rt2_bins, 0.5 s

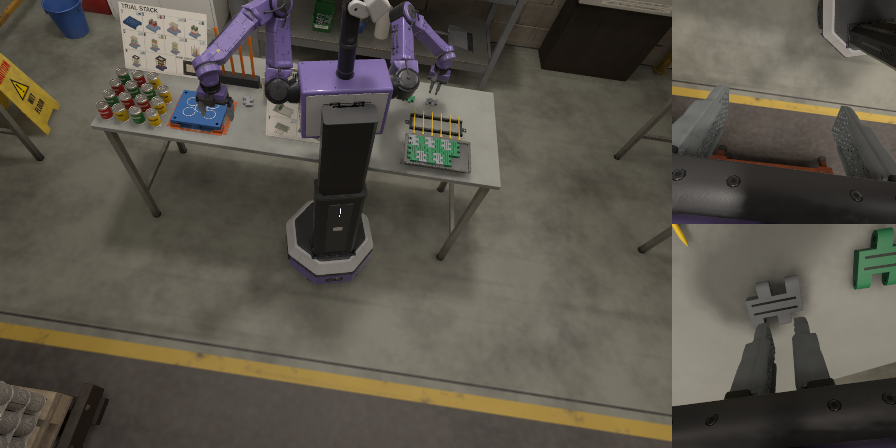R 371 -532 69, 0 0 -100, 45 89 0, 20. L -8 473 356, 0 0 -100, -29 -96 0, 94. Base. Camera -1177 270 1525, 49 -13 -86, -13 -99 7

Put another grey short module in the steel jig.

0 137 123 100 128 128 130 201 128 128 128 128 128 128 0 128 128 128
